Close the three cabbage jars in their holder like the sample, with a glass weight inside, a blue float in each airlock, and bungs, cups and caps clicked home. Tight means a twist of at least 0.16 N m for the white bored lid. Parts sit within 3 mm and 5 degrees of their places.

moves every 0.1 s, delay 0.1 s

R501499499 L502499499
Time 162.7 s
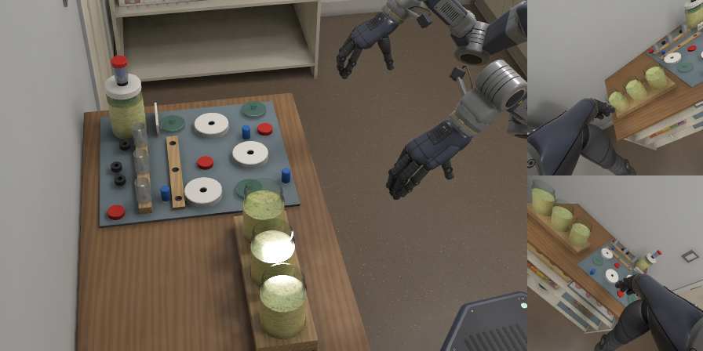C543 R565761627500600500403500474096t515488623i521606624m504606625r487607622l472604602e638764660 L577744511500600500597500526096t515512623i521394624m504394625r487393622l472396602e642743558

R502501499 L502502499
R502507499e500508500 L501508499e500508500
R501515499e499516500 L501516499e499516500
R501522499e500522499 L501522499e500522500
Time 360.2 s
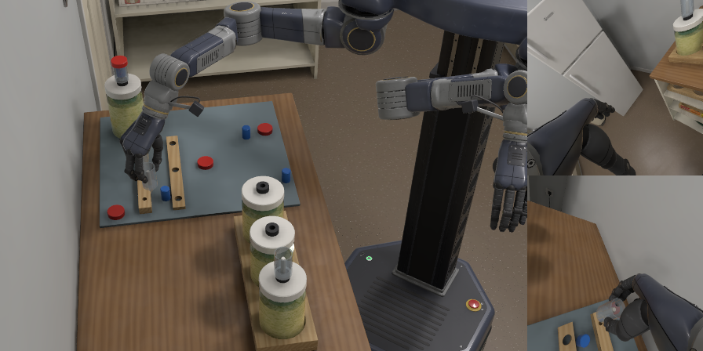C543 R439790569500600500439500421027t515525624i524567625m506567625r490540559l479539554e491746658 L620768519500600500522500598096t515512623i521394624m504394625r487393622l472396602e578752587

R537474473t502524492i498488496m500488495
R537475472t502525492r499501499l500501499
R537476471e496482480
R538477471r499501499l500501499e497480479
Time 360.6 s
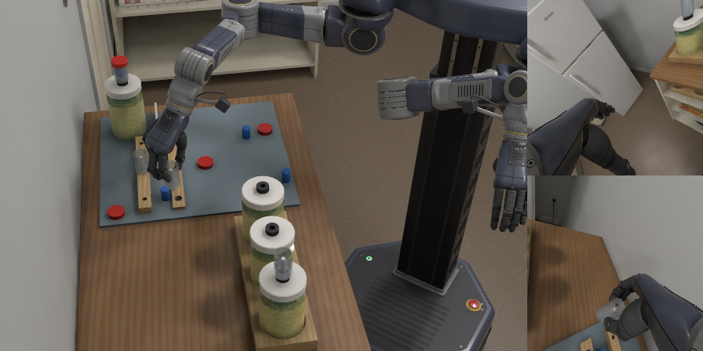C543 R454778557500600500439500421026t515526624i524567625m506567625r490541557l479540552e490739653 L620768519500600500522500598096t515512623i521394624m504394625r487393622l472396602e578752587

R539479471r500502499l500501499e497484474
R539479471e498486471
R539480470e500482470
R539482470
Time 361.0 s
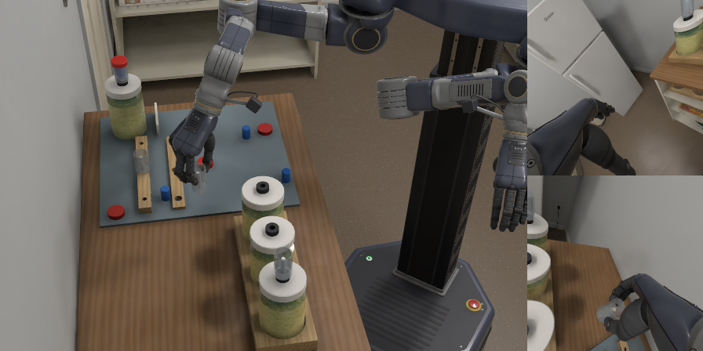C543 R470769543500600500439500421026t515526624i523567625m506567625r490543556l478542551e488731642 L620768519500600500522500598096t515512623i521394624m504394625r487393622l472396602e578751587

R539482470
R540484470e505487466
R540486470e508485463
R540488470e510488463
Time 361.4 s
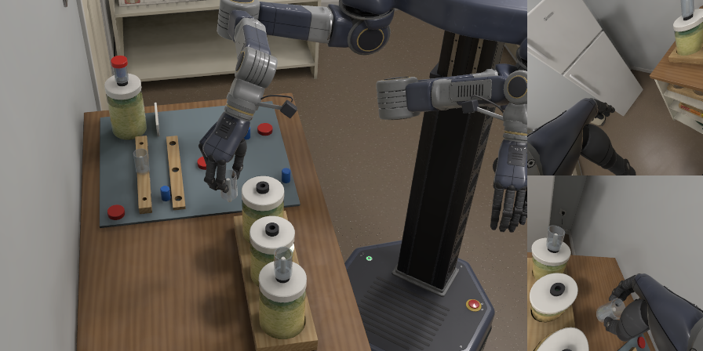C543 R487762530500600500439500421026t515526624i523567625m506567625r490543556l478542551e490725628 L620768519500600500522500598096t515512623i521394624m504394625r487393622l472396602e578752587

R538491471e511493464
R533497476e511496468
R526502481e509498476
R516506489
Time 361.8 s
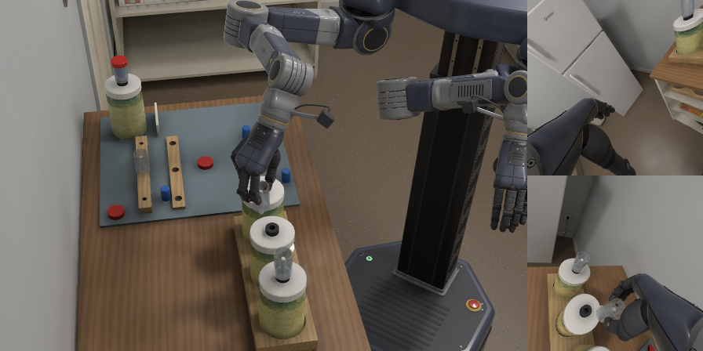C543 R503758517500600500439500421026t515526624i523567625m506567625r490543556l478542551e494721613 L620768519500600500522500598096t515512623i521394624m504394625r487393622l472396602e578752587

R507507496
R503505499
R502502500
hold
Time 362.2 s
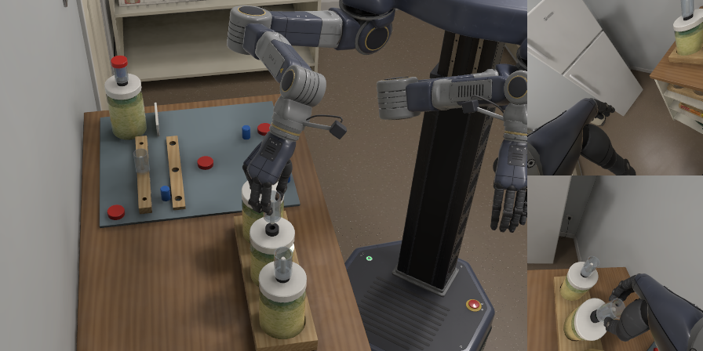C543 R507761514500600500439500421026t515526624i523567625m506567625r490543556l478542551e496721609 L620768519500600500522500598096t515512623i521394624m504394625r487393622l472396602e578752587

hold
hold
R502502501500500501500
R503506500501500502500
R502508500
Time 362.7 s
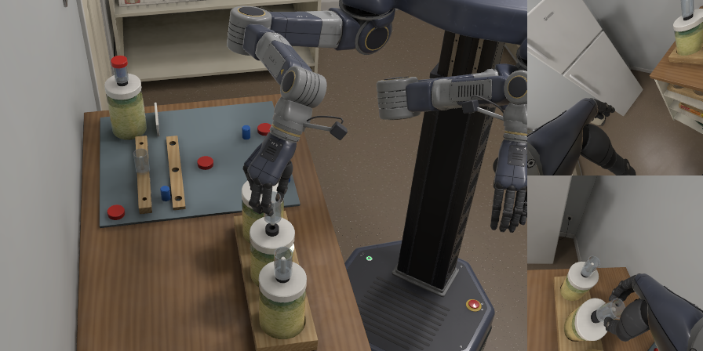C543 R507762514499600500439500421026t515526624i523567625m506567625r490543556l478542551e496722609 L620768519500600500522500598096t515512623i521394624m504394625r487393622l472396602e578752587

R501508501
R501508501
R501509501t501525492
R502509500
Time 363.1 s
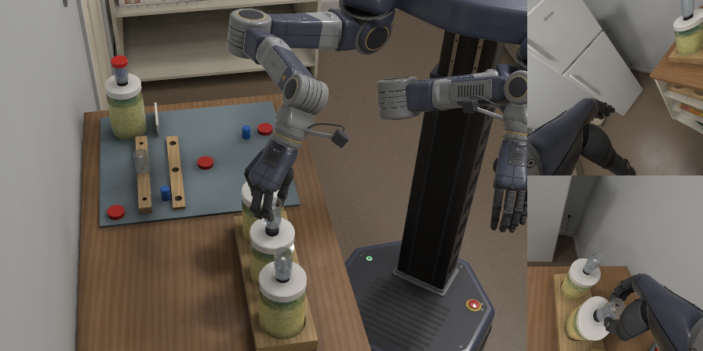C543 R507766514498600501439500421026t515526624i523567625m506567625r490543556l478542551e496723608 L620768519500600500522500598096t515512623i521394624m504394625r487393622l472396602e578752587

R502509500
R502508501
R501508501
R501510501
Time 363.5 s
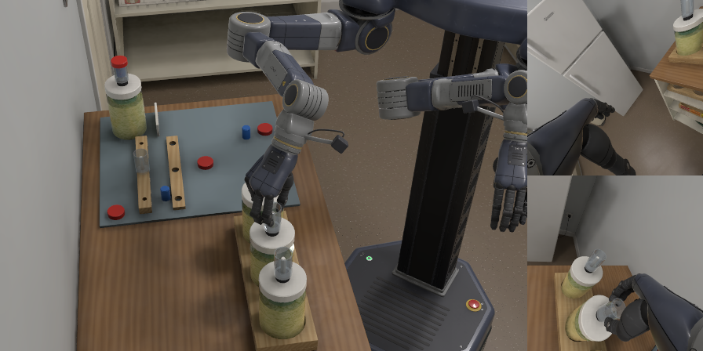C543 R507769514498600500439499421026t514526624i523566625m506567625r490543556l478542551e495725608 L620768519500600500522500598096t515512623i521394624m504394625r487393622l472396602e578752587

R501509501501500500500e500501500
R500506501e501498499
R501502500
hold
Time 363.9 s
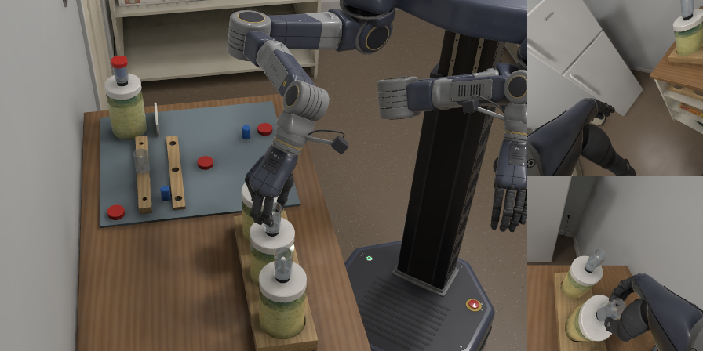C543 R507769514498600500439499421026t514526624i523566625m506567624r490543556l478542551e495725608 L620768519500600500522500598096t515512623i521394624m504394625r487393622l472396602e578752587

R501502501
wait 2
R502501501t502519495i499491498m500491498
R502500501t501507498i500497499m500497499
Rt500499500i500501500m500501500
Rt500498500i500502500m500502500
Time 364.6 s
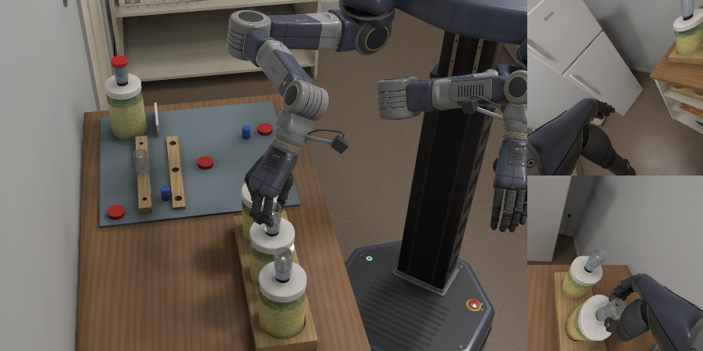C543 R507769514498600501439499421028t514525624i524567625m506568625r490543556l478542551e495724608 L620768519500600500522500598096t515512623i521394624m504394625r487393622l472396602e578752587

Rt500497500i500503500m500503500
R501498501t500496500i500504500m500504500
R501489501t500492500i500508500m500509500r500498504l500498504
R499480503t501494500m500507500l500499503
R492478511r500498507l501498505
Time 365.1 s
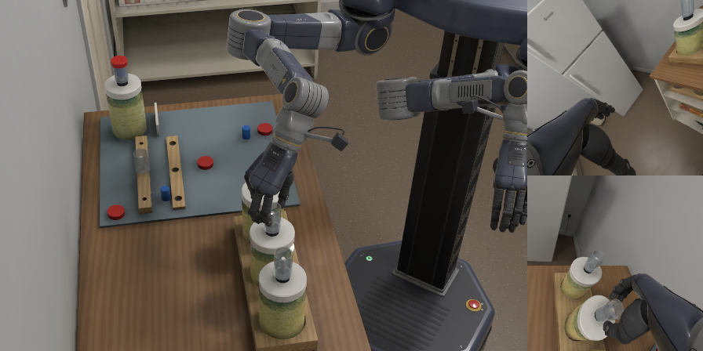C543 R507766514498600501439500421043t514518624i524575625m506576625r490542558l478540553e495724608 L620768519500600500522500598096t515512623i521394624m504394625r487393622l472396602e578752587

R483479519500501500500m501500500r500500504
R474485530500502500500r500500504l500500502e491494531
R468492537r500500502l500500502e488506537
R465499540500501500500r500500502e487519540
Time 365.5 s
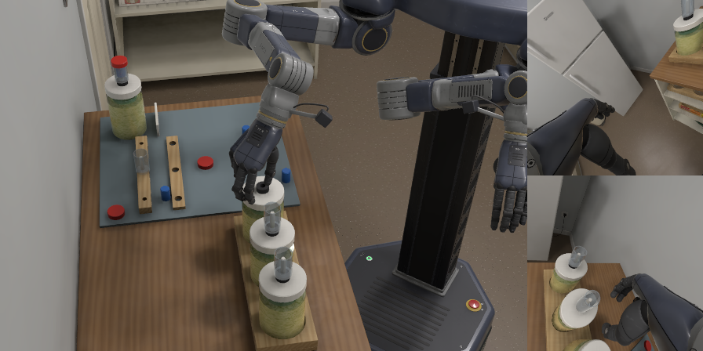C543 R498759524498600501438499422047t515516624i524577625m507578625r490541564l478540556e493721617 L620768519500600500522500598096t515512623i521394624m504394625r487393622l472396602e578752587

R464505541500502499500r500500502l501499502e490520541
R464507540l500500502e494515543
R465509540500502500500r500499501l500500502e498512540
R465511540e500514539
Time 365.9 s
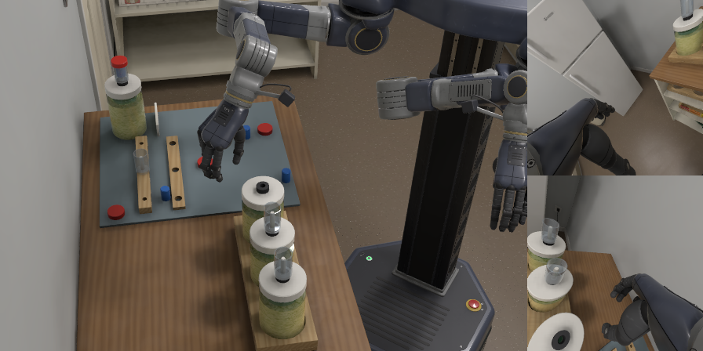C543 R481761542499600500436499423047t515516624i524577625m507577625r490541566l478539559e489728636 L620768519500600500522500598096t515512623i521394624m504394625r487393622l472396602e578752587

R466512539500502500500e502516537
R465514539e505515536
R466516539500502500500e507515534
R466516539e508517529
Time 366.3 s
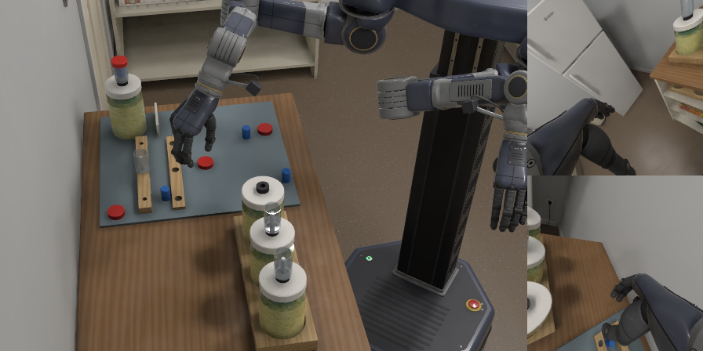C543 R465768559499600500434500425047t515516624i524577625m507577625r490540566l478539560e490734653 L620768519500600500522500598096t515512623i521394624m504394625r487393622l472396602e578752587

R466516539500502500500e509515528
R466517538
R467519538500502500500
R467520538
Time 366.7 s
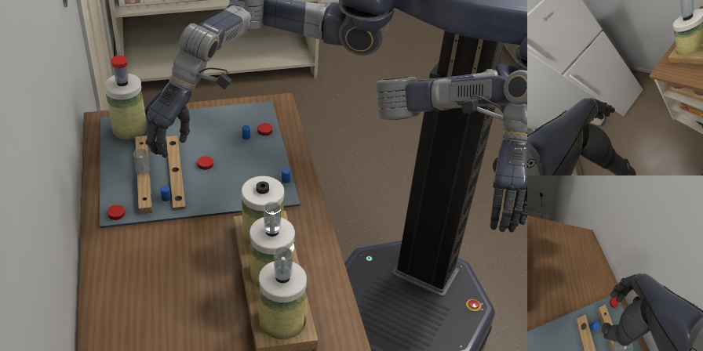C543 R450775576500600500432500427047t515516624i524577625m507577625r490540566l478539560e494741666 L620768519500600500522500598096t515512623i521394624m504394625r487393622l472396602e578752587

R467521537500502500500e509514515
R468523536e508511512
R471525534500501500500
R476525528500501500500
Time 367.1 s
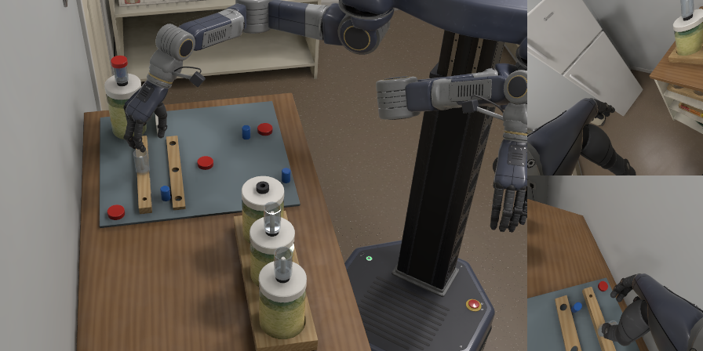C543 R435786592500600500430500428047t515516624i524577625m507577625r490540566l478539560e498748673 L620768519500600500522500598096t515512623i521394624m504394625r487393622l472396602e578752587

R482522521
R490517512500501501500
R497511506
R500505502
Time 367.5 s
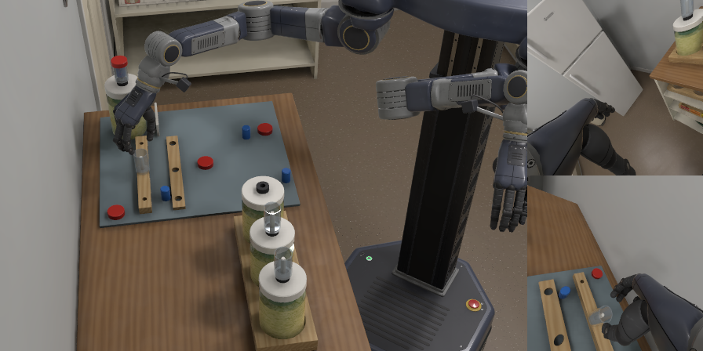C543 R428795600500600500429500429047t515516624i524577625m507577625r490540566l478539560e500754674 L620768519500600500522500598096t515512623i521394624m504394625r487393622l472396602e578752587

hold
R502500500
hold
R501499501
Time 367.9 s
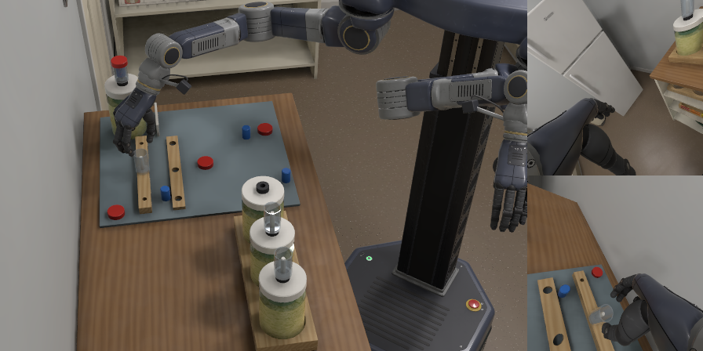C543 R428796600500600500429500429047t515516624i524577625m507577625r490540566l478539560e500755674 L620768519500600500522500598096t515512623i521394624m504394625r487393622l472396602e578752587

hold
R502500500
R502505500
R501512500
R501516501e501506499
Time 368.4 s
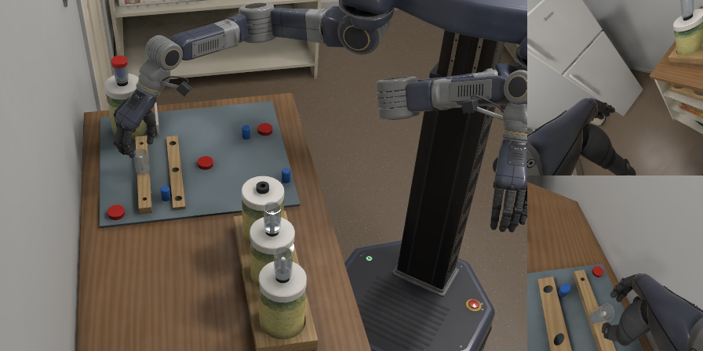C543 R428798600500600500429500429047t515516624i524577625m507577625r490540566l478539560e500756674 L620768519500600500522500598096t515512623i521394624m504394625r487393622l472396602e578752587

R501517500
R502514501
R502509500
R502504500
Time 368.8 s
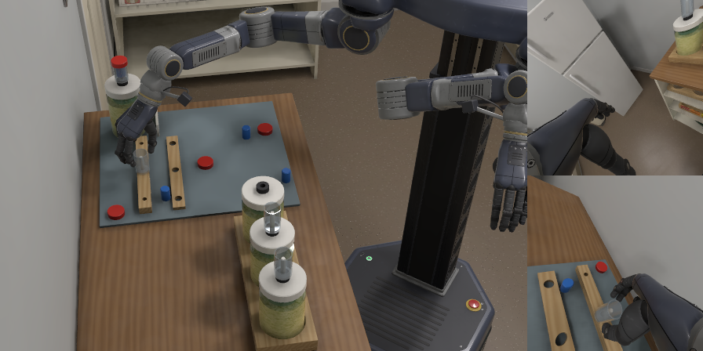C543 R427805601500600500429500429047t515516624i524577625m507577625r490540566l478539560e501759674 L620768519500600500522500598096t515512623i521394624m504394625r487393622l472396602e578752587

R501501500
hold
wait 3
R502500500t500504500i500497500m500496500
R502501500t500505500i500496500m500495500
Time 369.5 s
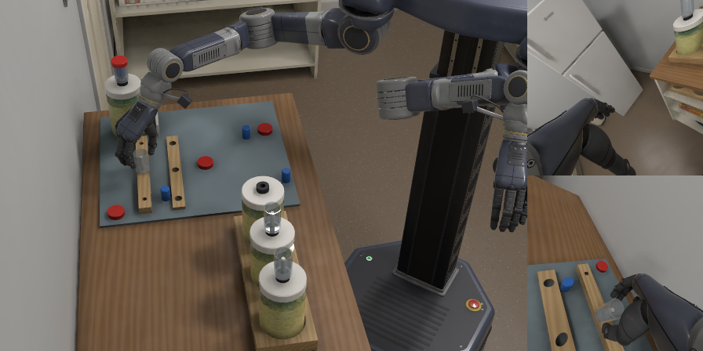C543 R427806600500600500429500429046t515516624i524577625m507577625r490540566l478539560e501760674 L620768519500600500522500598096t515512623i521394624m504394625r487393622l472396602e578752587

Rt500505500i500496500m500495500
Rt500504500i500496500m500495500
Rt500504500i500496500m500495500
Rt500504500i500496500m500495500
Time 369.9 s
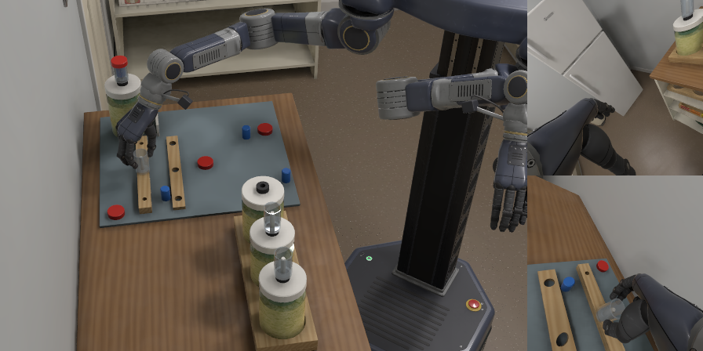C543 R427807600500600500429500429035t515522624i524572625m507571625r490540566l478539560e501760674 L620768519500600500522500598096t515512623i521394624m504394625r487393622l472396602e578752587

Rt500504500i500496500m500495500
Rt500499500i500496500m499500500
Ri500496500m500501500
Rt500510498i499498499m500495498r500500499l501500499
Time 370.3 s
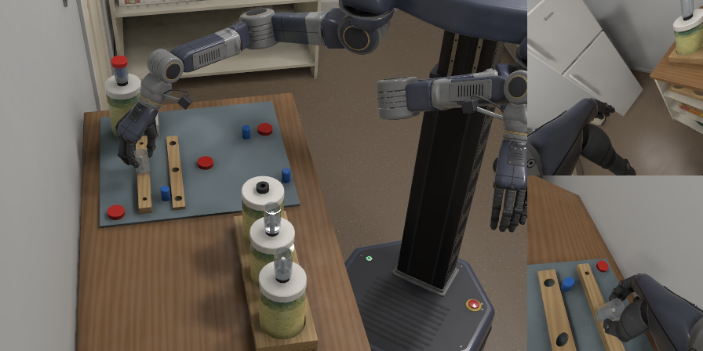C543 R427807600500600500429500429031t515522625i524568625m506568625r490540566l478539560e501760674 L620768519500600500522500598096t515512623i521394624m504394625r487393622l472396602e578752587

R501493501t502521495i499495498m500491497r500500497l501500497
R502486501t501517496i499496499m500493498
R502478500t501516496i499493498m499492497r500500497l501500497
R504472499t501517496i499492498m499491497r500500497l501500497e495483501
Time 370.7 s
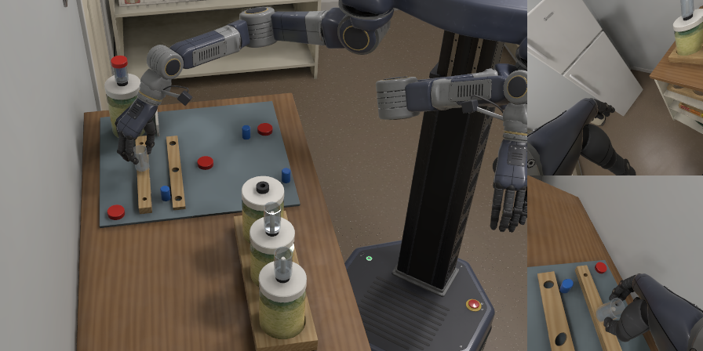C543 R428803601500600500429500429028t516525624i524569625m506568625r490540563l479539557e501759674 L620768519500600500522500598096t515512623i521394624m504394625r487393622l472396602e578752587

R511469493t501516496r500500497
R519468487r500500497l500500498
R528468480r500500497l500500498
R535468475t501518495i499492498m500490497l500501498
